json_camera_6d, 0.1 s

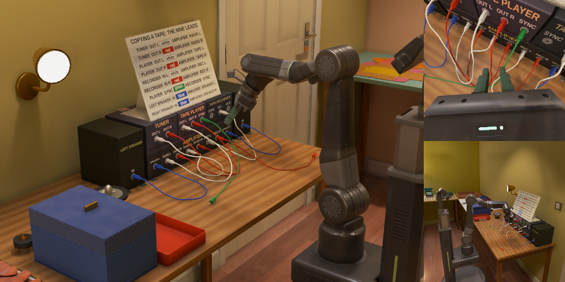R 58 -74 2365, -54 77 34, 7 -36 93, 21. Base. Camera 1738, -1 -94 -35
{"arm": {"position": [0.058, -0.074, 2.365], "rotation": [-0.835, -0.532, -0.137, 0.074, -0.356, 0.932], "gripper": 0.021}, "base": [0.000, 0.000, 0.000]}

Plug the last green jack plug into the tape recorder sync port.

{"arm": {"position": [0.054, -0.052, 2.332], "rotation": [-0.839, -0.478, -0.259, -0.088, -0.350, 0.932], "gripper": 0.021}, "base": [0.000, 0.000, 0.000]}
